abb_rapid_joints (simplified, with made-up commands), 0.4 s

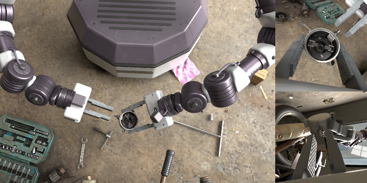R joints 18 42 -37 98 -42 17 28, 458 -61 212, 23 94 -26, -97 23 -4, 20. L joints 36 40 -64 103 -29 -5 -125, 474 -13 193, 27 -84 -47, -91 -37 15, 59. Torso joints 93. Camera 609 26 943, -30 -1 -95, -5 100 0
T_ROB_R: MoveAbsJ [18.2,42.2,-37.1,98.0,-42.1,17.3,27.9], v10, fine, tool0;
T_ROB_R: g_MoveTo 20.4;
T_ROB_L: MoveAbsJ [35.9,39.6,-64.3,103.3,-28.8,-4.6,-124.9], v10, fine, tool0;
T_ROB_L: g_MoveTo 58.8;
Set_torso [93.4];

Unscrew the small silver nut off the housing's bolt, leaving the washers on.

T_ROB_R: MoveAbsJ [19.1,39.0,-38.3,96.9,-41.5,14.6,27.5], v80, fine, tool0;
T_ROB_L: MoveAbsJ [35.9,39.6,-64.3,103.3,-28.8,-4.5,-124.9], v10, fine, tool0;
T_ROB_L: g_MoveTo 49.5;
